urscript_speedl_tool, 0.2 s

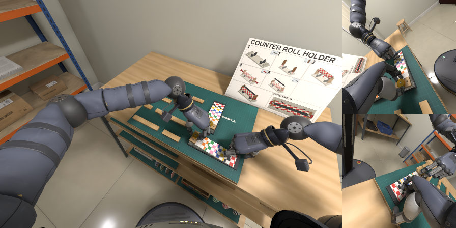R 258 536 214, -2 100 0, -100 -2 2, 34, tips 15 13 110, 15 80 110, 7 43 74, -10 40 66, -21 39 60. L 99 493 293, 0 100 0, -91 0 42, 18, tips 15 -32 124, 24 -65 125, 6 -65 125, -10 -40 63, -21 -40 58. Base. Head -3 51. Camera 560, 0 78 63, 100 0 0

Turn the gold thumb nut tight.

speedl(in_tool([0.000, 0.000, 0.000, 0.00, 0.00, 0.00]), a=5) # right
rq_move(163) # right
set_thumb([0.000, 0.000, 0.000]) # right
set_index([0.000, 0.000, 0.000]) # right
set_middle([0.000, 0.000, 0.000]) # right
set_ring([0.000, 0.000, 0.000]) # right
set_little([0.000, 0.000, 0.000]) # right
speedl(in_tool([0.002, -0.002, 0.000, 0.00, 0.00, 0.16]), a=5) # left
rq_move(248) # left
set_thumb([0.001, -0.008, -0.004]) # left
set_index([0.000, 0.007, -0.001]) # left
set_middle([0.000, 0.006, -0.001]) # left
set_ring([0.000, 0.000, -0.013]) # left
set_little([0.002, 0.003, -0.010]) # left
set_base([0.000, 0.000, 0.00])
set_head([0.00, 0.00])
